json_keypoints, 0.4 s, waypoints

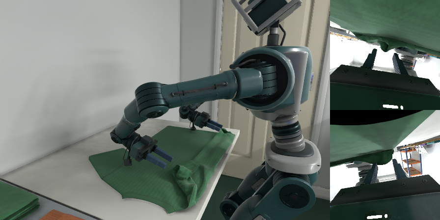R 250 -209 845, -95 0 -30, 0 -100 0, 42. L 324 278 858, -94 -1 -35, 1 -100 -1, 45. Base. Camera 5 914 1226, 44 -87 -24, -89 -45 -1
{"right": {"points": [364.6, -209.1, 881.5, 250.2, -178.0, 845.5, 250.1, -239.8, 845.4]}, "left": {"points": [436.4, 279.2, 900.5, 324.5, 245.4, 858.0, 323.6, 310.6, 858.6]}, "base": [0.0, 0.0, 0.000]}

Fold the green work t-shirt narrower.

{"right": {"points": [419.4, -208.7, 988.2, 332.9, -177.3, 905.2, 332.8, -239.2, 905.0]}, "left": {"points": [492.2, 279.4, 1012.9, 412.4, 245.9, 923.6, 411.2, 311.2, 923.9]}, "base": [0.2, 0.0, 0.000]}
